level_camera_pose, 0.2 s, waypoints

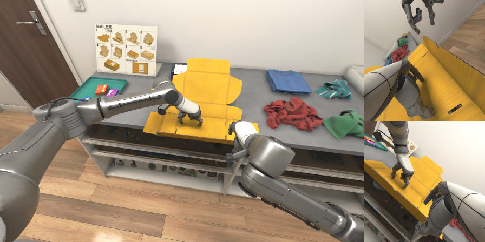R 188 495 376, 0 95 30, -3 -30 95, 35, tips 13 16 134, 16 87 135, 7 47 81, -11 44 71. L 41 572 538, 4 99 15, -99 1 15, 47, tips 11 -7 134, 16 -92 135, 7 -47 79, -11 -44 70. Base. Head 9 46. Camera 590, 0 72 70, 100 0 0
R547624344500595530497470595035t500500500i500500500m500500500r500500500 L510643384504599515401501515047t500500500i500500500m500500500r500500500 B500500500 E500500

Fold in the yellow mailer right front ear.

R556629338500596528501472596035 L510647384507599513401505515044t500497501i501500500
